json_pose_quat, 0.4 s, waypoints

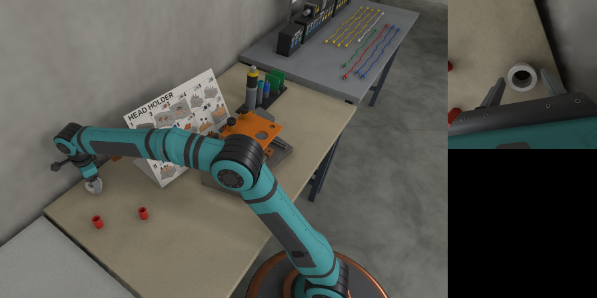R 620 688 33, 0 0 -100, 95 33 0, 74. Base. Camera -211 488 949, 65 -24 -72, -35 -94 1
{"arm": {"position": [0.620, 0.688, 0.033], "rotation": [0.000, 0.580, 0.815, 0.001], "gripper": 0.074}, "base": [0.000, 0.000, 0.000]}

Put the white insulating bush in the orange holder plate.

{"arm": {"position": [0.618, 0.687, 0.034], "rotation": [0.000, 0.582, 0.813, 0.000], "gripper": 0.047}, "base": [0.000, 0.001, 0.000]}
